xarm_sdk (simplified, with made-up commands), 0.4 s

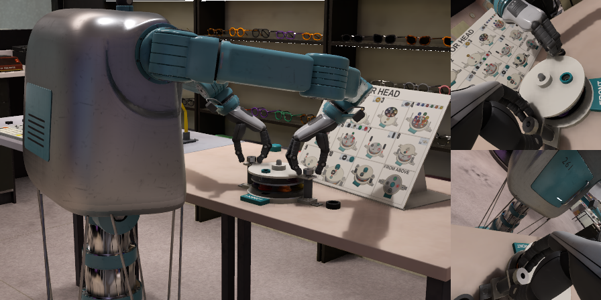R 459 -157 947, 0 1 -100, -83 55 0, 32, tips 15 24 124, 24 70 125, 7 70 125. L 416 32 945, 0 0 -100, -87 50 0, 31, tips 15 -23 124, 24 -70 125, 7 -70 125. Base. Camera -569 -1442 1340, 51 83 -21, 85 -52 0
right.set_servo_cartesian([459.4, -156.9, 946.5, 179.9, 0.6, -123.7])
right.set_gripper_position(279)
right.move_thumb(15.1, 23.6, 124.5)
right.move_index(23.6, 70.2, 125.2)
right.move_middle(6.6, 70.0, 125.5)
left.set_servo_cartesian([416.4, 32.4, 944.8, 179.8, -0.1, -119.8])
left.set_gripper_position(279)
left.move_thumb(15.0, -23.4, 124.3)
left.move_index(24.2, -69.7, 125.3)
left.move_middle(6.7, -70.0, 125.4)
base.move(0.0, 0.0, 0.0)

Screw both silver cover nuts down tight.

right.set_servo_cartesian([459.7, -157.7, 946.1, 179.9, 0.3, -80.6])
right.set_gripper_position(181)
right.move_thumb(15.1, 29.6, 124.5)
right.move_index(23.6, 66.1, 125.2)
right.move_middle(6.6, 64.8, 125.5)
left.set_servo_cartesian([417.7, 31.7, 945.2, 180.0, 0.4, -76.3])
left.set_gripper_position(182)
left.move_thumb(15.0, -28.5, 124.3)
left.move_index(24.2, -63.8, 125.3)
left.move_middle(6.7, -64.8, 125.4)
base.move(0.0, 0.1, 0.0)
